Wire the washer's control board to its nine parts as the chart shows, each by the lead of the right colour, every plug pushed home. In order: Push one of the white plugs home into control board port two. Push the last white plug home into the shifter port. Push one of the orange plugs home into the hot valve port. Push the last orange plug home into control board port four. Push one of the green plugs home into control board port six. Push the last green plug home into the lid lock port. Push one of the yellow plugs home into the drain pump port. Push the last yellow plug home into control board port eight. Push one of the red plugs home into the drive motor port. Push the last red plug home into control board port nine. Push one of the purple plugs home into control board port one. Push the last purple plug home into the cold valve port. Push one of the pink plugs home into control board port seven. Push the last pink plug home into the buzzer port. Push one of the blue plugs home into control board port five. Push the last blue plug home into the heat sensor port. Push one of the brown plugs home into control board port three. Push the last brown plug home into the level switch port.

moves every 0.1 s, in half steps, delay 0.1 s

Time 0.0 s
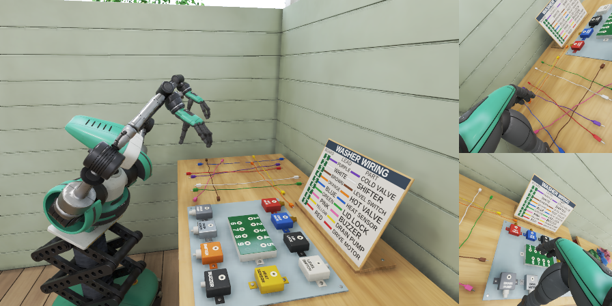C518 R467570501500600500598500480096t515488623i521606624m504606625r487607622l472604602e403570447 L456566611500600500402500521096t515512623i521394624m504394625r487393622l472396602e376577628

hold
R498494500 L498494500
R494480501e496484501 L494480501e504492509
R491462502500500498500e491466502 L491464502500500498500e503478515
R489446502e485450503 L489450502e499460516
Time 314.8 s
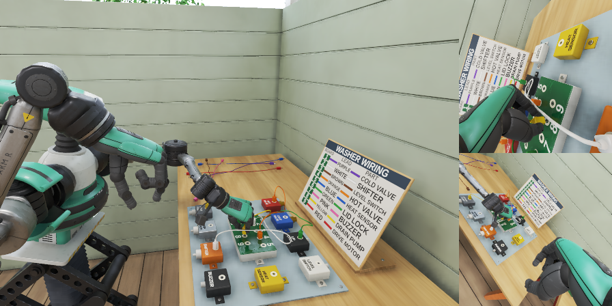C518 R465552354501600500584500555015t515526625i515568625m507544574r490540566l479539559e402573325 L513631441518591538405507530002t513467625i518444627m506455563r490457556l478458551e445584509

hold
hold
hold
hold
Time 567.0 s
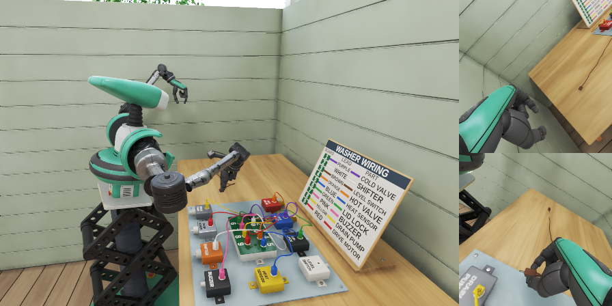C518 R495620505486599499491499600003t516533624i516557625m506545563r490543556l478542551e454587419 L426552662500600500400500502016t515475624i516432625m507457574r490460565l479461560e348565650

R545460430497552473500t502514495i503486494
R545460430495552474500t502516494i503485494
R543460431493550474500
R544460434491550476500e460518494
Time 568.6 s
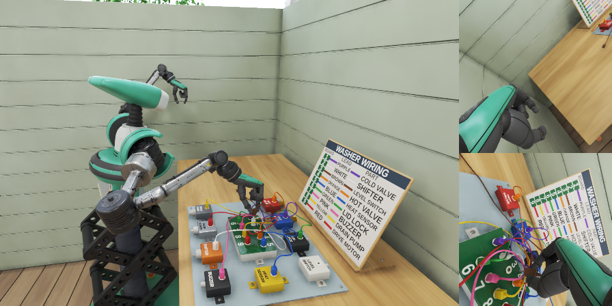C518 R523618453522591464586500551002t516533624i516557625m506545563r490543556l478542551e423596414 L426551662500600500400500502016t515475624i516432625m507457574r490460565l479461560e348565649

R508542491t499506499i501493498e494502501
R512528490e494500499
R510524490
R507514493i501492498r500500501
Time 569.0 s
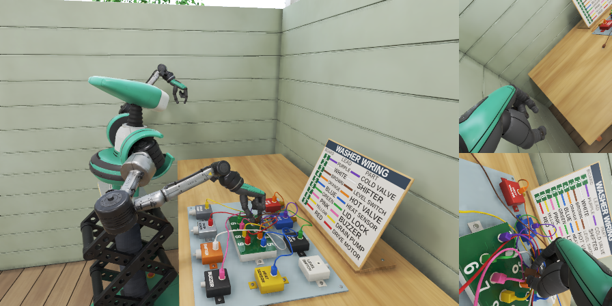C518 R525625451521591464586500552003t515532624i516557625m506545563r490543556l478542551e422596414 L426552662500600500400500502016t515475624i516432625m507457574r490460565l479461560e348565650

R505508497
R502502498
Rt501509498i501491498m500500501
hold
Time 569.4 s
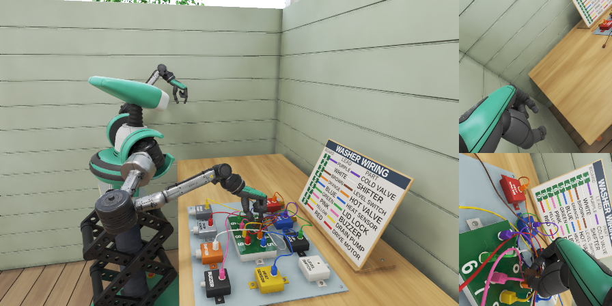C518 R525626451521591464586500552004t515532625i516557626m506545563r490543557l478542551e422596414 L426552662500600500400500502016t515475624i516432625m507457574r490460565l479461560e348565650

hold
Rt501510498i502490497l501499501
R498500502500504500500
R494496507500512500500
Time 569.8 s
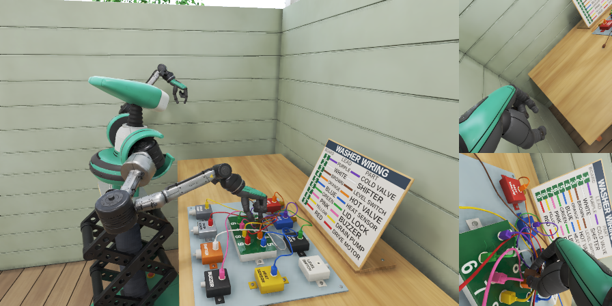C518 R525626451521591464586500551003t515532625i516556626m506545564r490543557l478541552e422596414 L426552662500600500400500502016t515475624i516432625m507457574r490460565l479461560e348565650

R493496513500522500500
R494494517500528500500
R494498519500532500500e535498501
R494500519500534498500t501511497i501489497
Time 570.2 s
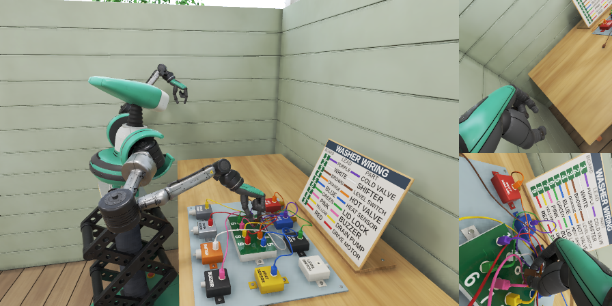C518 R524626454514591461594500535003t514532625i517556626m506545564r490543557l478541552e427595414 L426552662500600500400500502016t515475624i516432625m507457574r490460565l479461560e348565650

R496500518498530498500t502512497i501488496
R497502514498522500500t502511497i501489496m500500499r500500499
R498500510500512502500t503512497i502488496
Rt503511497
